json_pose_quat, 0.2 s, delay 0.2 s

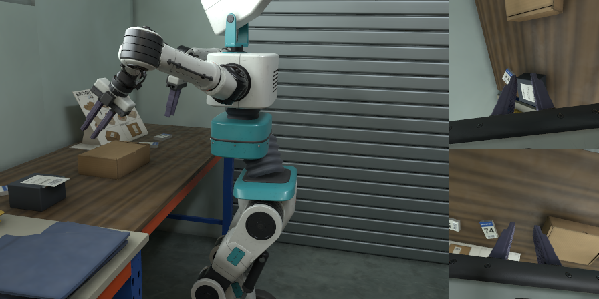R 403 -250 195, 26 0 -97, 0 100 0, 40. L 494 240 209, 61 0 -79, -79 0 -61, 30. Base. Camera -189 1374 483, 20 -95 -25, -98 -22 3
{"right": {"position": [0.403, -0.250, 0.195], "rotation": [0.130, 0.001, 0.992, 0.000], "gripper": 0.040}, "left": {"position": [0.494, 0.240, 0.209], "rotation": [0.230, -0.669, 0.669, -0.228], "gripper": 0.030}, "base": [0.000, 0.000, 0.000]}

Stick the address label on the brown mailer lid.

{"right": {"position": [0.402, -0.249, 0.196], "rotation": [0.131, 0.001, 0.991, -0.001]}, "left": {"position": [0.492, 0.242, 0.210], "rotation": [0.230, -0.669, 0.668, -0.229]}, "base": [-0.042, -0.003, 0.157]}
